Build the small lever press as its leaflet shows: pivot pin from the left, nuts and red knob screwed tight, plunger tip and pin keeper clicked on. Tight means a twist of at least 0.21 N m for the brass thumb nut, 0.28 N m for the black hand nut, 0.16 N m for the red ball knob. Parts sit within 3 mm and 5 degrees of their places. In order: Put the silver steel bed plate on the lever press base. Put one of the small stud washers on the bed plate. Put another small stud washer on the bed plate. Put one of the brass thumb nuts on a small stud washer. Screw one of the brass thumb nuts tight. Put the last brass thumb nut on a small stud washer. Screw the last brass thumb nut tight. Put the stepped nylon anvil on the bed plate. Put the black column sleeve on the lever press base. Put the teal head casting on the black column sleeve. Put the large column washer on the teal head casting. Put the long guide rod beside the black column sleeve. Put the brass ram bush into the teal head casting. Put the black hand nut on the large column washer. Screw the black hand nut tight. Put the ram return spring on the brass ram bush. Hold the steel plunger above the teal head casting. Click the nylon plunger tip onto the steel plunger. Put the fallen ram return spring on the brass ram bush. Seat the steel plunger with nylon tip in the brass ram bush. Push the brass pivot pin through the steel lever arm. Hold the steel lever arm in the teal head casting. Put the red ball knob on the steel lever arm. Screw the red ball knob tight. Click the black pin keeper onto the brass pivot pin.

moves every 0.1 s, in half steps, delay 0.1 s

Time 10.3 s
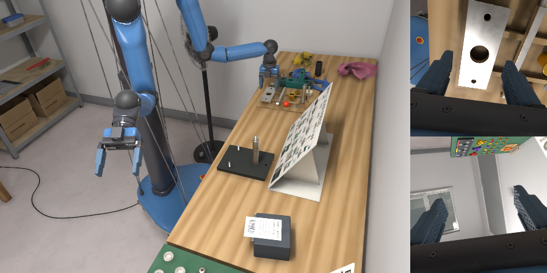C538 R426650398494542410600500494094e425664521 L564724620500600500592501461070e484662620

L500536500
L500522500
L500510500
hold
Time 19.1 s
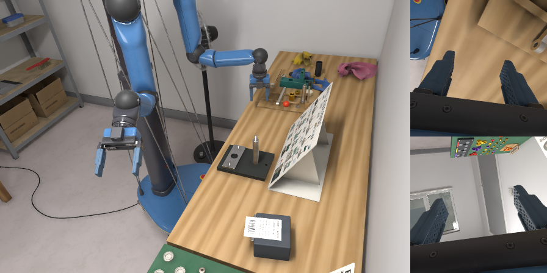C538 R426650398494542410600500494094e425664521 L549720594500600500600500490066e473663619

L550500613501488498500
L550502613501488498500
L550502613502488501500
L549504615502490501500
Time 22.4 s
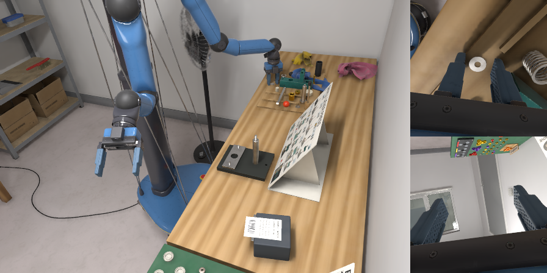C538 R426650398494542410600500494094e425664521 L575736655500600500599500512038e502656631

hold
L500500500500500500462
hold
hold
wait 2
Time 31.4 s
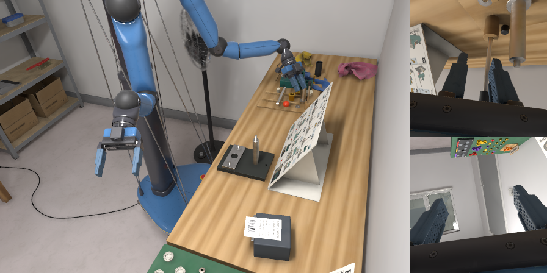C538 R426650398494542410600500494094e425664521 L599710589533574442587500549032e500658621

L498546499
L497554501
L497550501
L499538502
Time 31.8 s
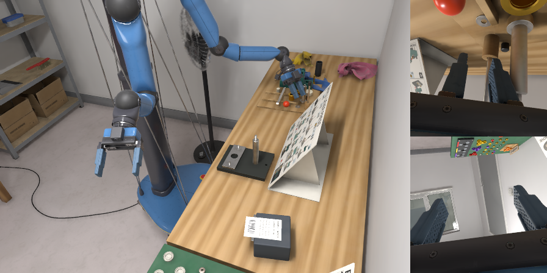C538 R426650398494542410600500494094e425664521 L598721589533574442587500549032e501657621

L499520502
L497506501
hold
hold
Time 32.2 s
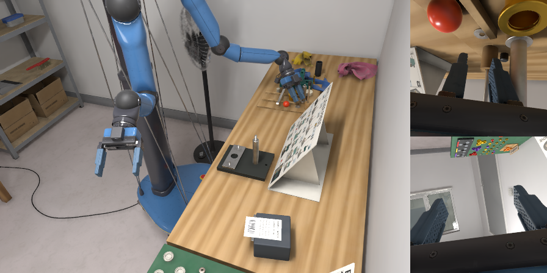C538 R426650398494542410600500494094e425664521 L598725589533574442587500549032e503657621

L500510500500504500500
L498522499499506502500
L498528499499506502500
L498532499
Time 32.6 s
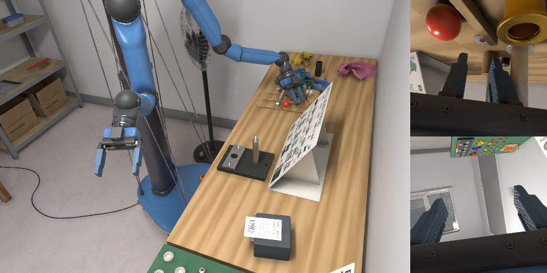C538 R426650398494542410600500494094e425664521 L598728589531574440589500546032e505656621

L500526500
L500516500
hold
L500502500
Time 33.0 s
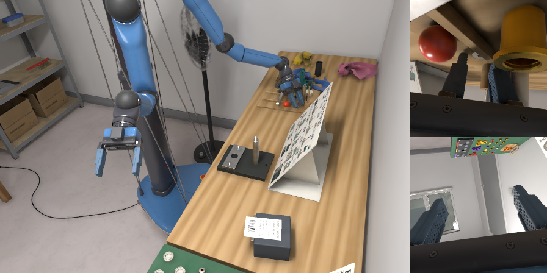C538 R426650398494542410600500494094e425664521 L598733589530574440589501546032e508654621

hold
hold
L500500500500500500468
hold
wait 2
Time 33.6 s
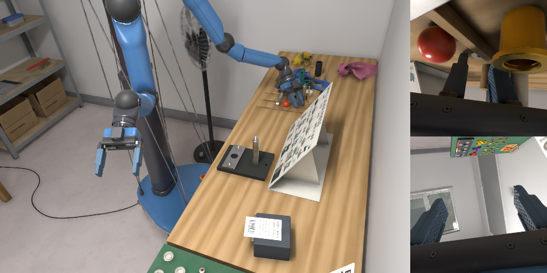C538 R426650398494542410600500494094e425664521 L598733589531574440589500546024e509654621

hold
hold
hold
hold
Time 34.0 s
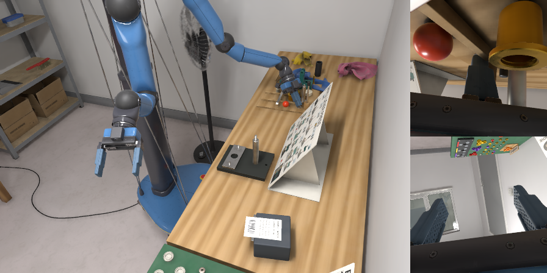C538 R426650398494542410600500494094e425664521 L598733589531574440589500546000e509654621

hold
L497488501502500501530
L497474501
L502466501
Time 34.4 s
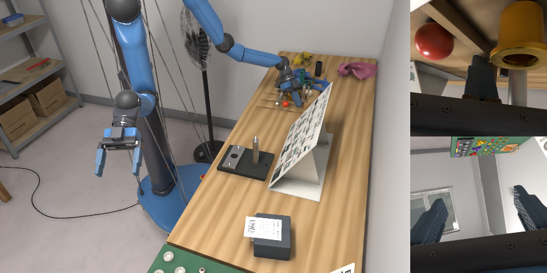C538 R426650398494542410600500494094e425664521 L598732589530575441589500546000e508654621

L502470501498500499500
L502480501
R500500500
hold
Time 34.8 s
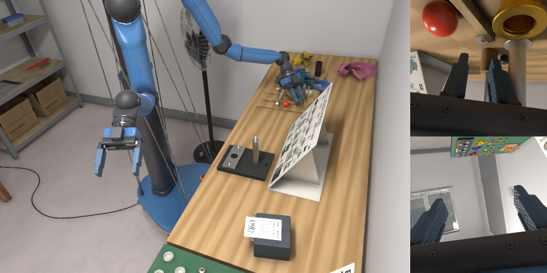C538 R426650398494542410600500494094e425664521 L598726589531574440589500546030e505656621

hold
hold
hold
L503506499500494500500
L506512496500488500500
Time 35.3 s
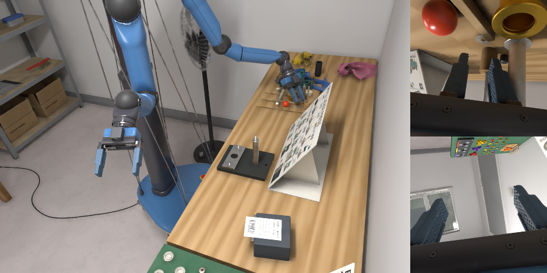C538 R426650398494542410600500494094e425664521 L598726589531574440589500546030e505656621

L506518496500486500500
L506522496500484500500
L504522497500488500500
L501520498
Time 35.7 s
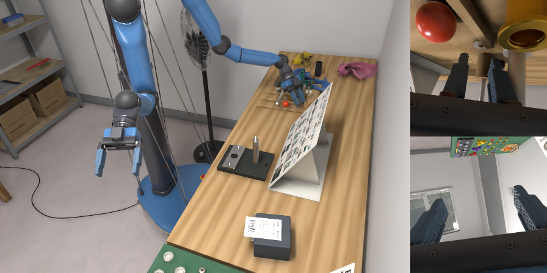C538 R426650398494542410600500494094e425664521 L600730588536574444584500555030e504656620

L502516501
L500512500
hold
hold
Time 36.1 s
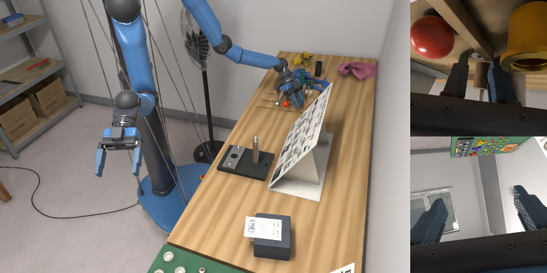C538 R426650398494542410600500494094e425663521 L600733588538574444583500556030e506655620

L500504500
hold
L500504500500500500470
hold
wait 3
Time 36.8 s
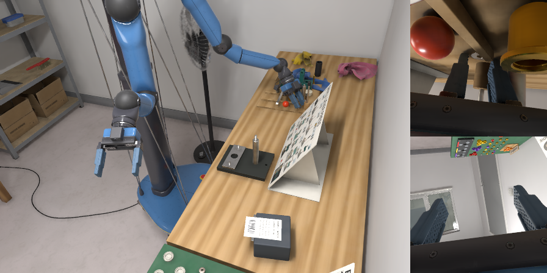C538 R426650398494542410600500494094e425664521 L600733588538574444583500556030e506655620

hold
hold
hold
L500490500
L500474500
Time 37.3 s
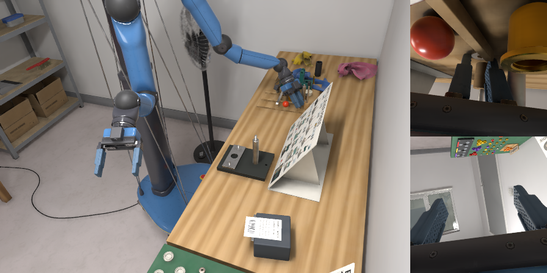C538 R426650398494542410600500494094e425664521 L600733588538574445583500556023e506655620

L501448498
L498426499
L498414499
L500412500500500500500
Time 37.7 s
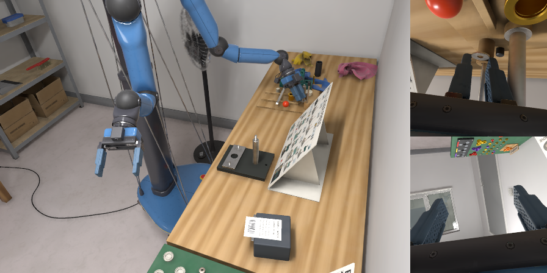C538 R426650398494542410600500494094e425664521 L600720588538574445582500557023e501657620

L500412500
L501412498
L494420490500502500500
L483436481500504500500
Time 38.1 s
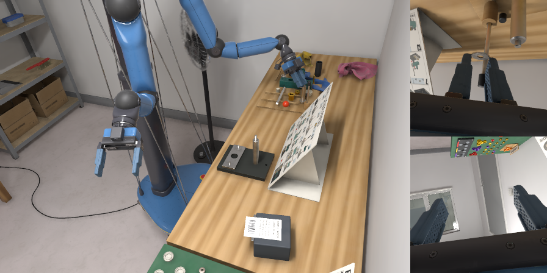C538 R426650398494542410600500494094e425664521 L600701588538574445582500557023e497659620

L460464458499510502500
L438490435499514502500
L424510419498516499500
L417522411498520499500
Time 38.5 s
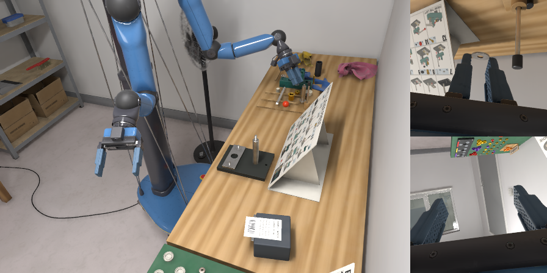C538 R426650398494542410600500494094e425664521 L589695576533575442587500550023e492660618

L413526409500520500500
L415526410500520500500
L415526410497520501500
L414524412497520501500
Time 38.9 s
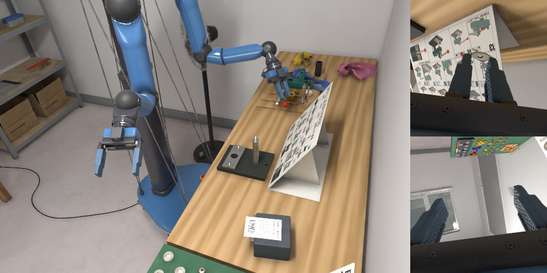C538 R426650398494542410600500493094e425664521 L571700556524575438593500536023e481662616

L412524411498520499500
L413524409500520500500
L413526409499520502500
L415526410497520501500
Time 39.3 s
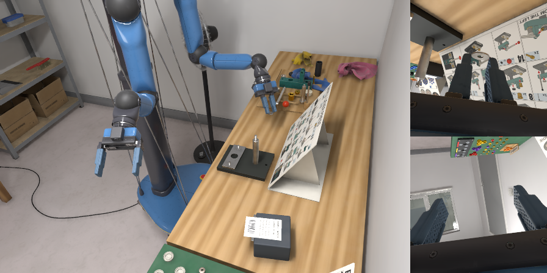C538 R426650398494542410600500493094e425664521 L551706535515575435598500522023e475663616

L414524412498520499500
L414524412500520500500
L415524410499520502500
L413524409499520502500
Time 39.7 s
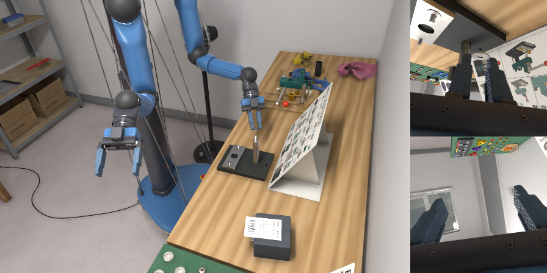C538 R426650398494542410600500493094e425664521 L532712515505574433600500507023e475663613

L413524409500518500500
L415526410498518499500
L419524414497520501500
L427524422499518502500
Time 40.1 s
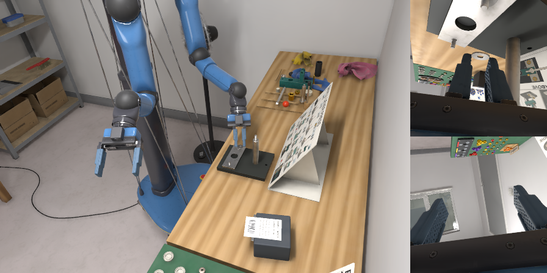C538 R426650398494542410600500493094e425664521 L513718495495574433600500493023e477662605

L444520442500512500500
L466514464500508500500
L485506484
hold
